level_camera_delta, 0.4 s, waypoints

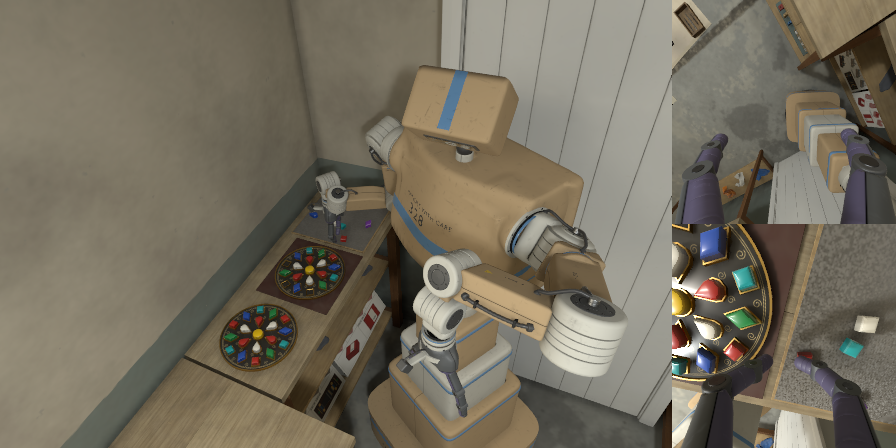R -141 1183 1276, -1 100 -2, 27 2 96, 24, tips 0 -21 146, 0 20 146. L 96 891 509, 0 100 0, -53 0 85, 126, tips 0 75 146, 0 -74 147. Base. Camera 2001, -8 66 75, 99 12 0

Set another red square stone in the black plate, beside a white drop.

R524512526501495499501i500500500 L500500500 B500500500
